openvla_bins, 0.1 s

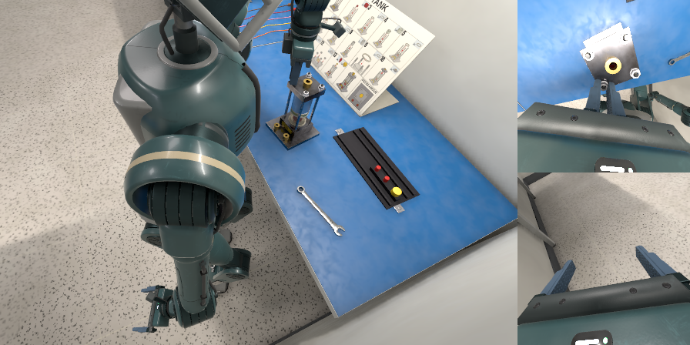R -406 474 955, -86 27 42, 1 -84 55, 110. L 95 -256 745, -8 55 83, -6 83 -55, 12. Base. Camera 1568, 9 -54 -84

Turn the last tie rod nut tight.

128 128 128 128 128 128 255 127 128 128 124 151 164 19 128 128 128
